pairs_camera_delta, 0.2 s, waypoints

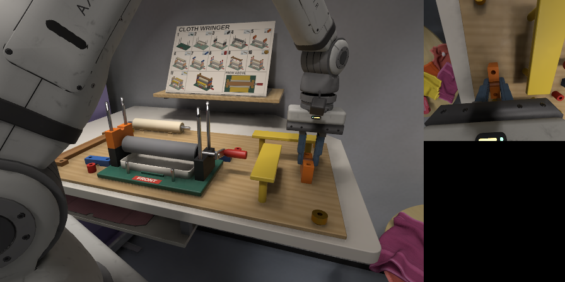R 222 42 557, 1 93 37, -96 -10 27, 22. Camera 299, -2 -93 -36

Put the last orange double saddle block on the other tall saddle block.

position x=+0 y=-4 z=-2 grip=-11
